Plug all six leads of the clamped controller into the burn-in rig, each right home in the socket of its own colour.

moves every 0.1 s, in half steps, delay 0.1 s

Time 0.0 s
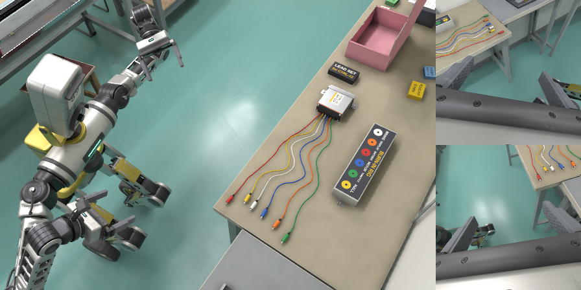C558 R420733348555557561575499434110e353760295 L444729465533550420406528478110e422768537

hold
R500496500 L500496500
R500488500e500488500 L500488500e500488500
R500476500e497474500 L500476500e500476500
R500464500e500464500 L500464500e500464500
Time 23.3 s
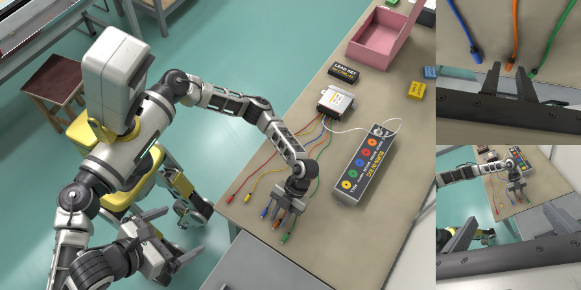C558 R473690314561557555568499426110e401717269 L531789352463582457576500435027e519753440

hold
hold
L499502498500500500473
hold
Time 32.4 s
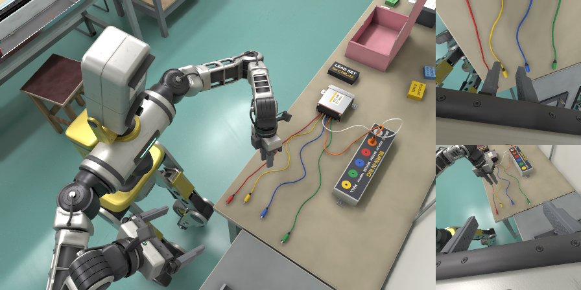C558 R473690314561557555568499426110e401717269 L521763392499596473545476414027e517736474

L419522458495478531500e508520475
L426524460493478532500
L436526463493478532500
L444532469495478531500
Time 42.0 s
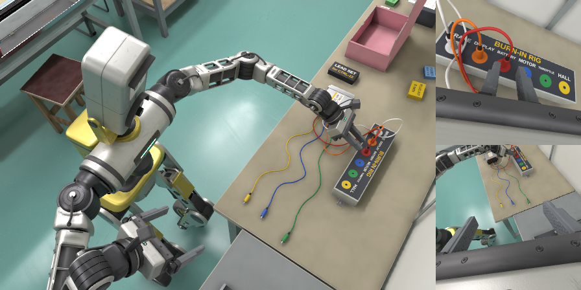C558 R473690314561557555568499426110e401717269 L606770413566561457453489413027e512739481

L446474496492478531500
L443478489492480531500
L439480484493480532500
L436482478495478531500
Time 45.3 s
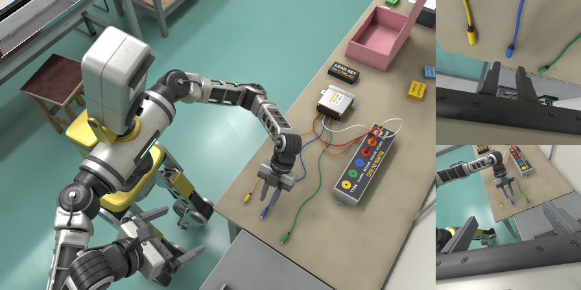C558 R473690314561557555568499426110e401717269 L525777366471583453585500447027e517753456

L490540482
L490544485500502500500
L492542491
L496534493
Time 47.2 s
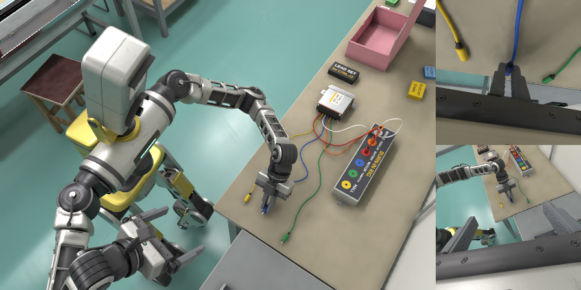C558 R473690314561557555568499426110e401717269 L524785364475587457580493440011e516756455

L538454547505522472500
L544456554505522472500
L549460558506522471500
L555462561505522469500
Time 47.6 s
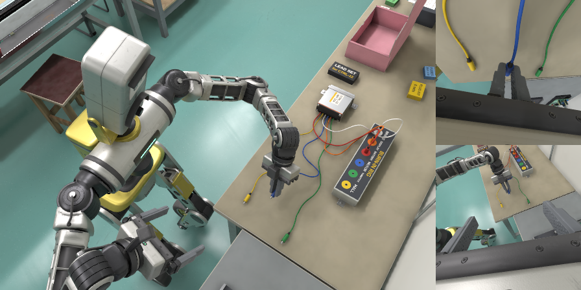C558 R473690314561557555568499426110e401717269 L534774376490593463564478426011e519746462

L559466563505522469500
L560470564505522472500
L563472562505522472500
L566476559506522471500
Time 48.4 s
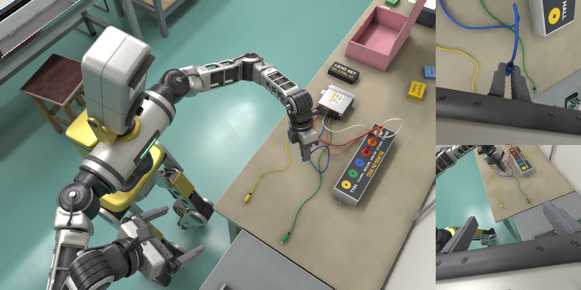C558 R473690314561557555568499426110e401717269 L560764400518593469526465410011e516736476

L568492536506522471500
L567496529505522469500
L565498526505522469500
L561500519505522469500
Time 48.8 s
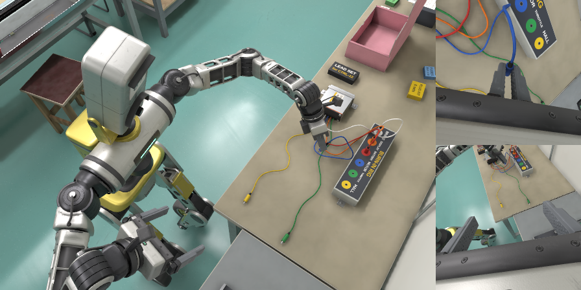C558 R473690314561557555568499426110e401717269 L574762407533589468503465406011e514734480

L560502512505522469500
L559506505506522471500
L554506498505522472500
L550508491504522470500
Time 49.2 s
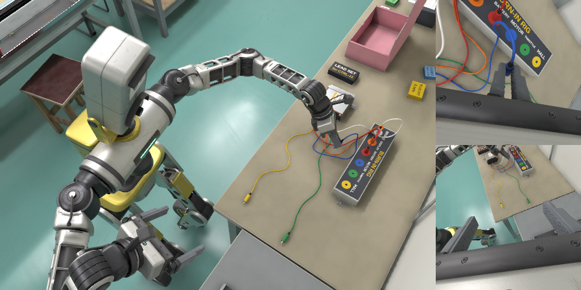C558 R473690314561557555568499426110e401717269 L588763409547581464478472407011e514735480

L548508488505522469500
L545510485505522469500
L541510483505522469500
L536512480504522470500
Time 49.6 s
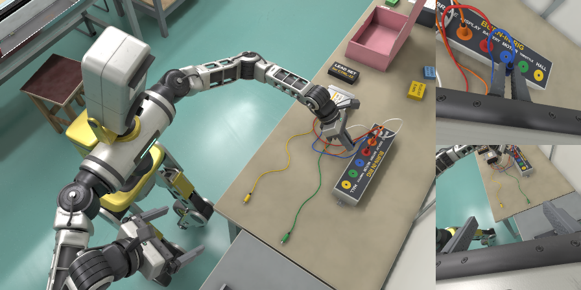C558 R473690314561557555568499426110e401717269 L597765407557571459460481411011e514737479

L531512478504522470500
L527512479505520472500
L521510482505518475500
L515508487503514482500
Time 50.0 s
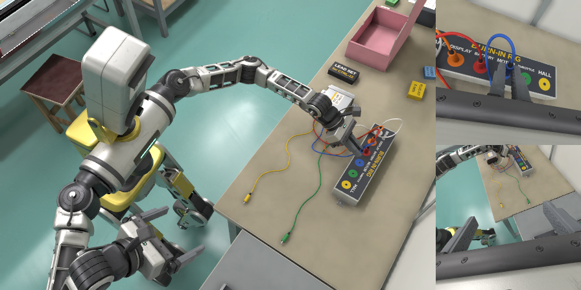C558 R473690314561557555568499426110e401717269 L603768402564560452443494418011e514740476

L510506494502510487500
hold
L500500497500502497500
hold
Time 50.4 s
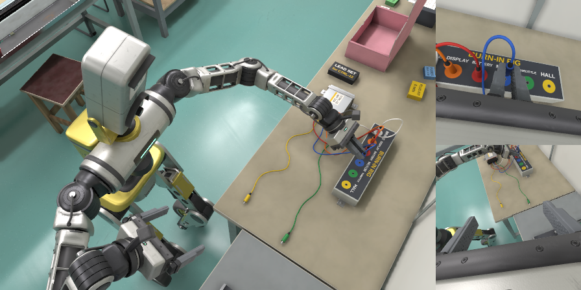C558 R473690314561557555568499426110e401717269 L605769401565556449438500421011e514742476

L500500500
hold
L498510501
L498520501
L498522501
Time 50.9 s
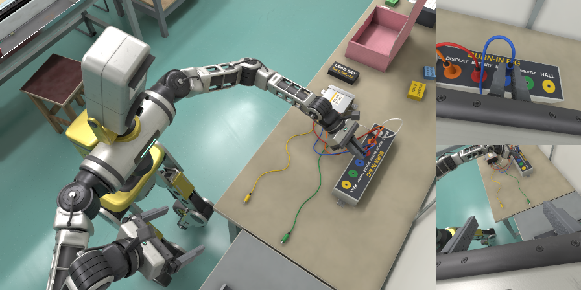C558 R473690314561557555568499426110e401717269 L605769401566555448438500422011e514742476

L500518500
L500516500498500501500
L500518500
L498522501
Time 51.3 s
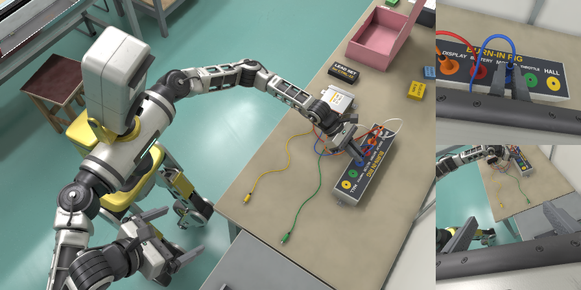C558 R473690314561557555568499426110e401717269 L605774401565555448438500422011e514744475

L497528500
L497538500
L497544500
L497540500
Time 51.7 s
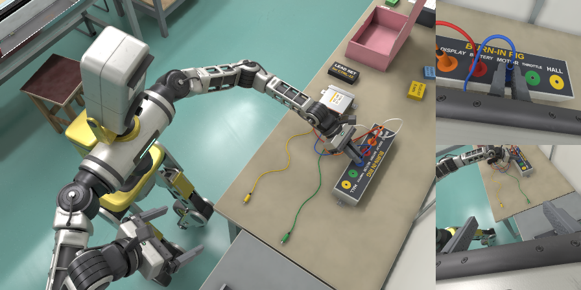C558 R472690314561557555568499426110e401717269 L605776401567553447438500421011e513745476

L496536501
L496524501
L496512501
L497502500
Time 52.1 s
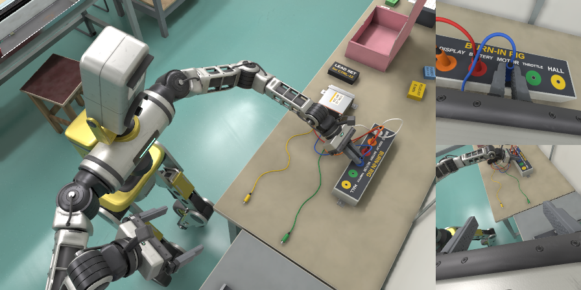C558 R472690314561557555568499426110e401717269 L605776401567552447438500421011e513745475

L497492500
L497490500
hold
hold
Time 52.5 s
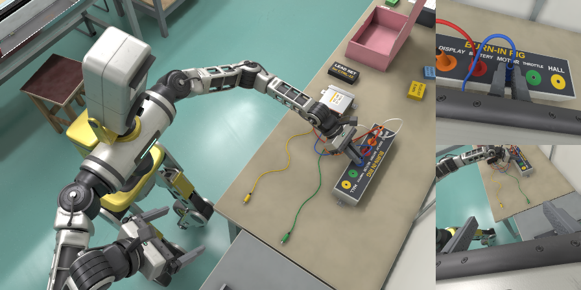C558 R473690314561557555568499426110e401717269 L605776401565556448438500421011e514744475

L497490500499500498516
hold
hold
hold
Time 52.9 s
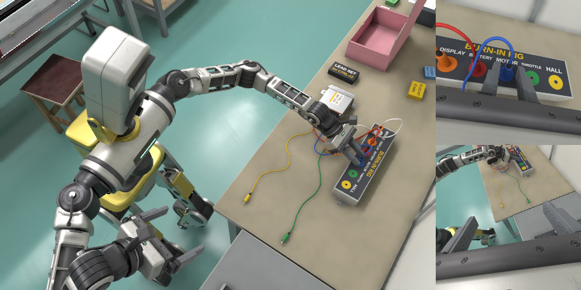C558 R473690314561557555568499426110e401717269 L605775401566555448438500421027e513744475

L498498501500498503500
L492492507501496507500
L485484510499492511500
L478480511497488518500
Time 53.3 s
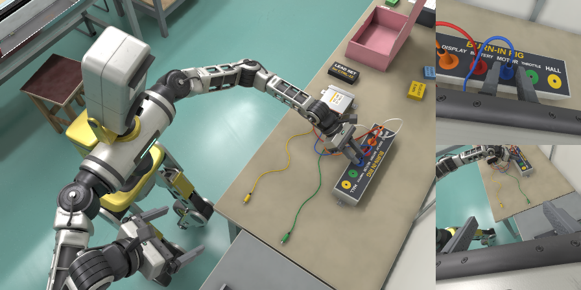C558 R473690314561557555568499426110e401717269 L604774402565558450440498420027e513744476

L470476508497484524500
L464472504496482530500
L461472497496480530500
L457474490498478531500
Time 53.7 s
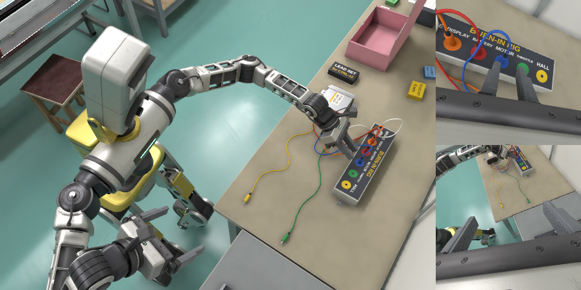C558 R473690314561557555568499426110e401717269 L596768403558569457454484413027e514740478

L456476482498478531500
L454480477495480531500
L453484469495480531500
L452484465498480531500
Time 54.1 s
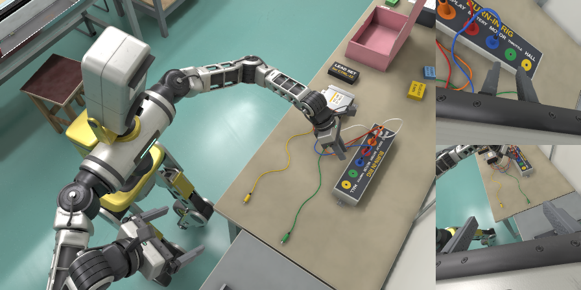C558 R473690314561557555568499426110e401717269 L587764399549579462470474408027e516739475

L452486459498480531500
L451490455498480531500
L451494452498480531500
L451494449495480531500
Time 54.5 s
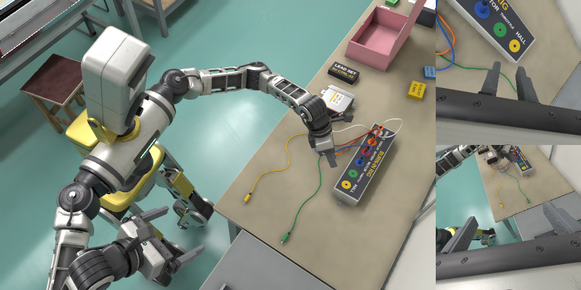C558 R473690314561557555568499426110e401717269 L577761390535588467491468406027e520738467

L452496447495478531500
L453500445498478531500
L452502444498480531500
L453504443496480530500
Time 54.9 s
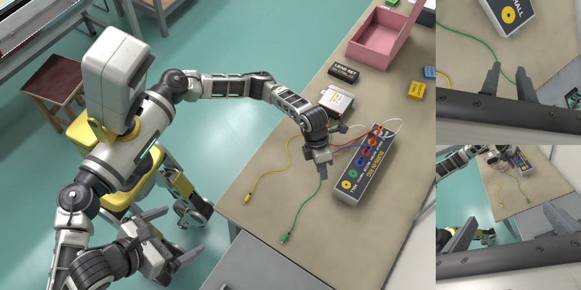C558 R473690314561557555568499426110e401717269 L566761379519593469514466407027e523739455

L455506441496480530500
L456510443495480531500
L456512443495480531500
L460514444496480530500
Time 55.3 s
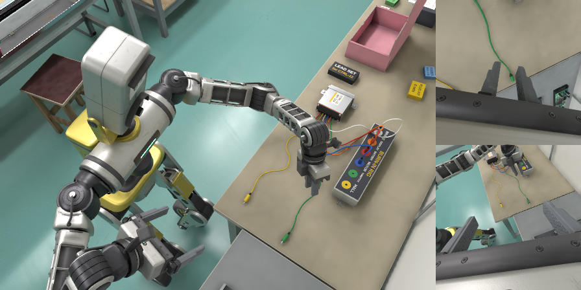C558 R473690314561557555568499426110e401717269 L557762367503595468535469412027e525740444

L462516446498480531500
L464518449498478531500
L467522452495478531500
L469524455495480531500
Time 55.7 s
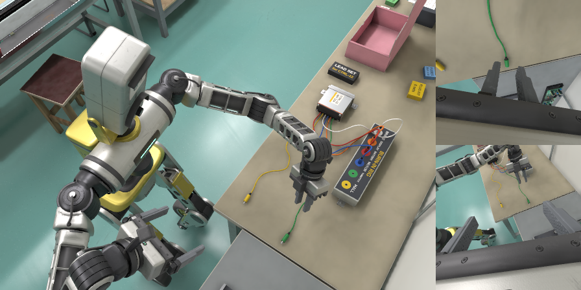C558 R473690314561557555568499426110e401717269 L549766355486593465554478419027e524742434

L472526461496480530500
L476528466496480530500
L479530473496480530500
L485530479497482527500
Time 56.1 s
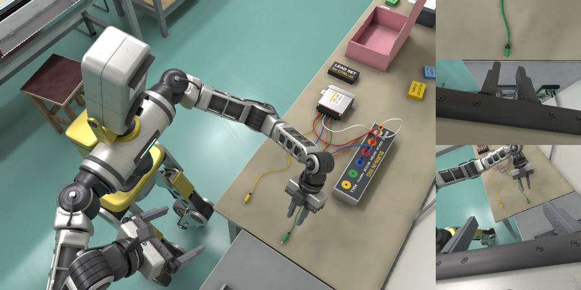C558 R473690314561557555568499426110e401717269 L543772347471587459570490429027e522746428

L490526485497484521500
L492522491497488515500
L496512495498494510500
hold
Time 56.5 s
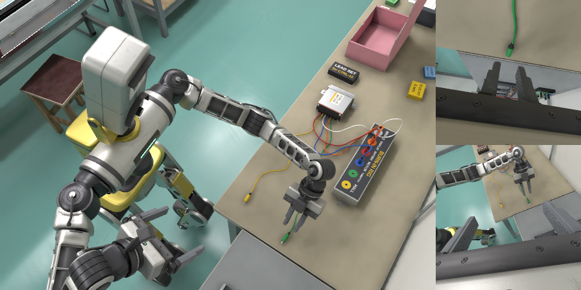C558 R473690314561557555568499426110e401717269 L541777345464581454578499437027e519750426

L500500500
L500500500500500500500
hold
L497508497
L492520491
L488534486500502500500
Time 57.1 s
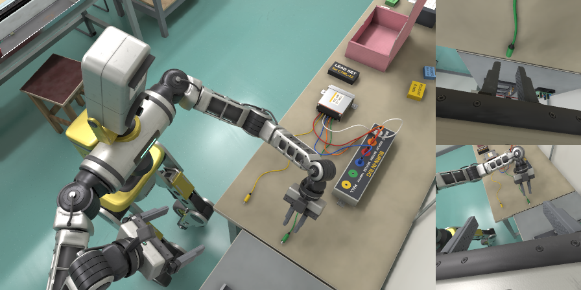C558 R473690314561557555568499426110e401717269 L540777344463581454578500437027e519750426

L488542484
L491544487500502500500
L493538492
L496528495
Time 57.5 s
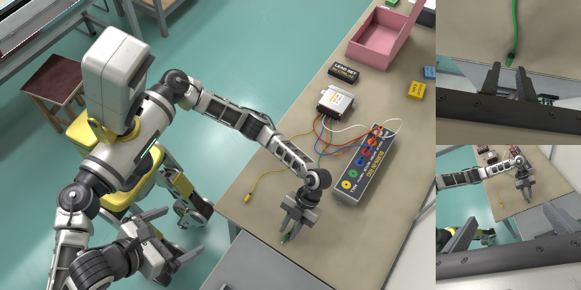C558 R473690314561557555568499426110e401717269 L538786341462581455577500436027e517753424

L497518497
L499510498
hold
L500502500500500500473
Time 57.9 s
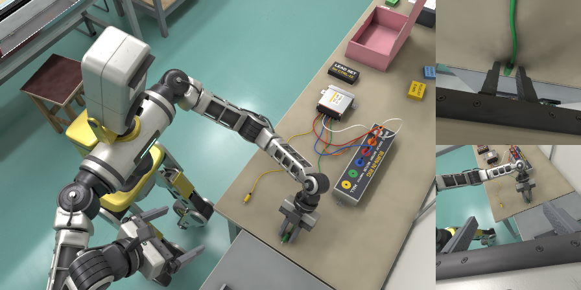C558 R473690314561557555568499426110e401717269 L537790340462581454577500436027e516754423

hold
hold
hold
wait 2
L503492503502504493500
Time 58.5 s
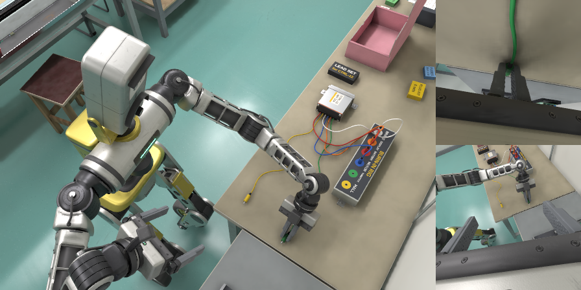C558 R473690314561557555568499426110e401717269 L537790340462581454577500436011e516754423

L506480510502508487500
L513464521502514480500
L517454533502518475500
L522450547502520472500
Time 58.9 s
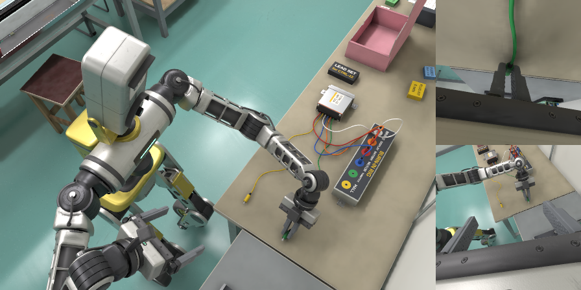C558 R473690314561557555568499426110e401717269 L539785344468585458571492430011e519751427

L524452559504522470500
L529454567502524469500
L533458575502524469500
L536462579502522469500
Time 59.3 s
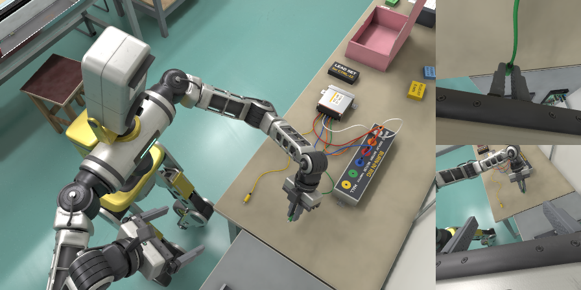C558 R473690314561557555568499426110e401717269 L545774356482591464555479419011e522747438

L539464580502522469500
L542468580504522468500
L544474578504522468500
L545478574502522469500
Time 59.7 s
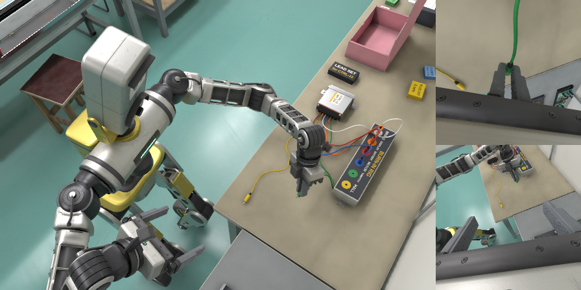C558 R473690314561557555568499426110e401717269 L553767374499594467535470411011e523742453

L547482567502522469500
L549484563504522468500
L549488558504522468500
L550490549502522469500
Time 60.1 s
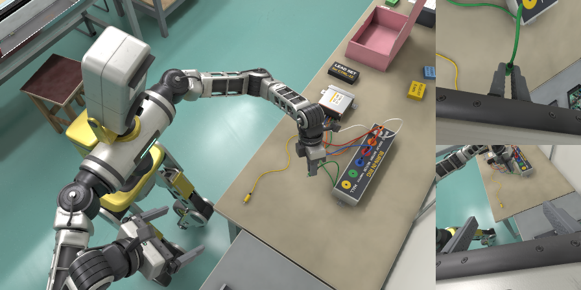C558 R473690314561557555568499426110e401717269 L564763388516593468512466407011e521739464

L549494542502524469500
L550498534502522469500
L550500528504522468500
L550502518504522468500
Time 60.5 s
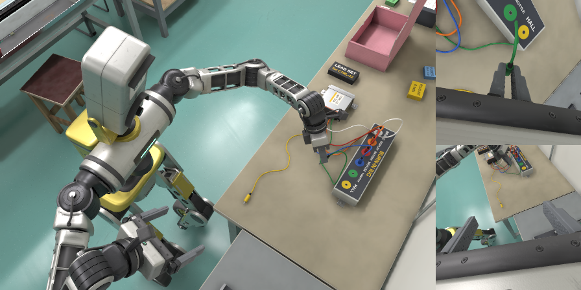C558 R473690314561557555568499426110e401717269 L573762396529589466491467406011e519738470

L548506509502522469500
L545508501501522467500
L544510496503522466500
L542512490503522466500
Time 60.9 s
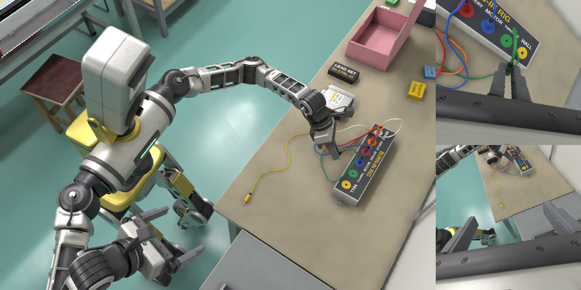C558 R473690314561557555568499426110e401717269 L583763398544581461469473409011e517738474

L539512485502522469500
L537512479502524469500
L534512479502522469500
L528512481501520470500
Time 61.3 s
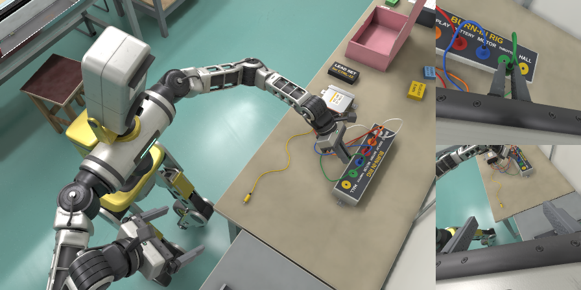C558 R473690314561557555568499426110e401717269 L593766394556569453446487417011e516742473

L521510482501518473500
L517508486503514479500
L511506491501510486500
L505502496499506493500
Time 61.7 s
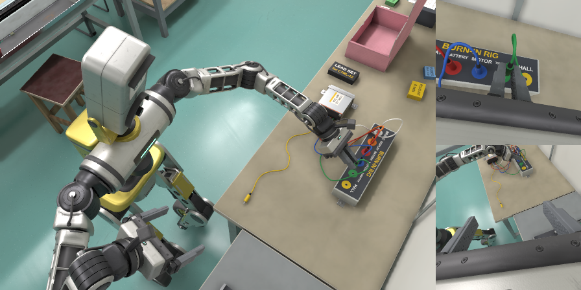C558 R473690314561557555568499426110e401717269 L597768391561560448436498423011e515743473

hold
hold
hold
L500510500
L500520500
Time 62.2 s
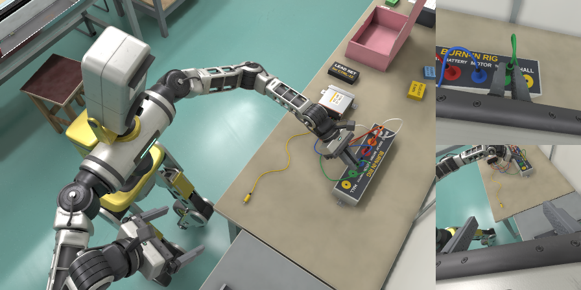C558 R473690314561557555568499426110e401717269 L598768391561558446434499425011e515744473

L500524500
L500518500
L498514501502500499500
L498516501
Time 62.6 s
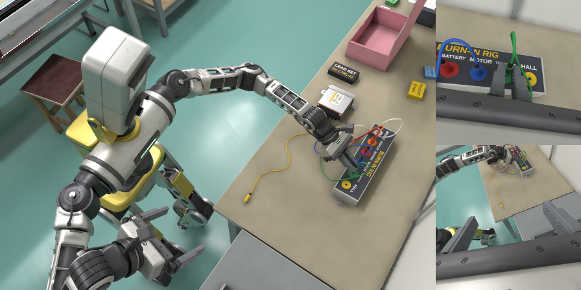C558 R473690314561557555568499426110e401717269 L598773391561558446434499425011e514745473

L498522501
L499528498
L498538501
L498544501
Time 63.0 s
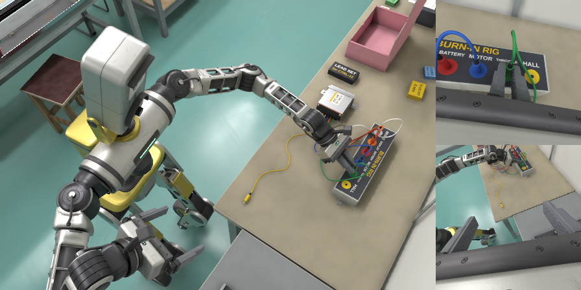C558 R472689315561557555568499426110e401717269 L598775391563556446434500425011e513747473

L498544501
hold
L497524503
L498512501
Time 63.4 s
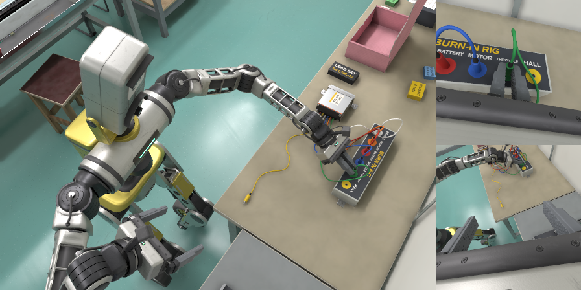C558 R472690314561557555568499426110e401717269 L598776391563554445434500425011e513747473

L498500501
L498492501
L497490500
hold
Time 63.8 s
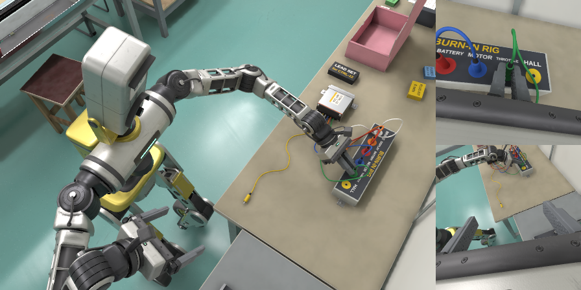C558 R473690314561557555568499426110e401717269 L598776391562558446434500425011e514747473

hold
L498490501499500498516
hold
hold
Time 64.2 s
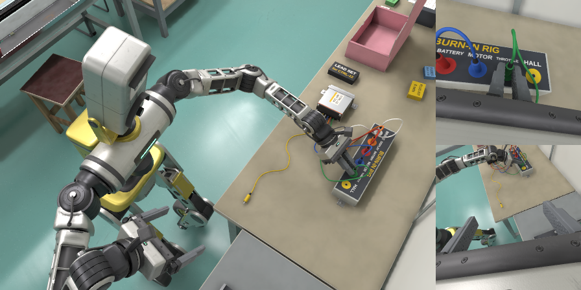C558 R473690314561557555568499426110e401717269 L598776391562558446434500425026e514747472

hold
L498498501500498503500
L492492507499496508500
L485482510498492513500
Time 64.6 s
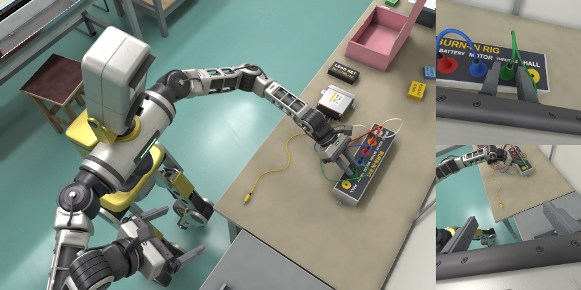C558 R473690314561557555568499426110e401717269 L597774391561559447435498424027e514746473

L478478514497486518500
L467474517498482523500
L459472517498478525500
L452472515495476528500
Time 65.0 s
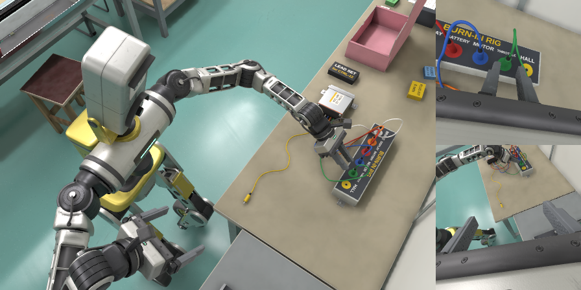C558 R473690314561557555568499426110e401717269 L591770394558566452444489418027e514744475

L448474510496476530500
L446476507496478530500
L442478503496478530500
L438482501496478530500
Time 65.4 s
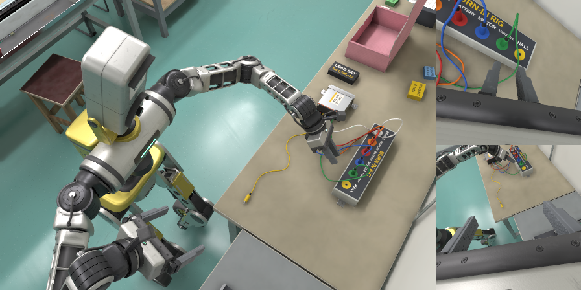C558 R473690314561557555568499426110e401717269 L578764397549578461466476409027e514740477

L435484498496476530500
L435488495496476530500
L433490492496478530500
L431492491495478531500
